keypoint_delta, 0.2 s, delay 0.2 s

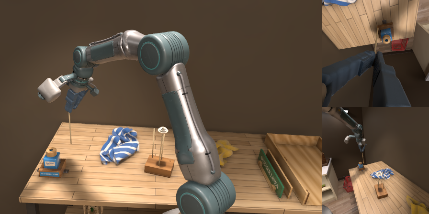R -320 549 1064, -34 92 17, -49 -2 -87, 3. Base. Camera 853, 4 44 90, 100 -8 0

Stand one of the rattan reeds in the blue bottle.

R430500482492501487500501494 B500500500
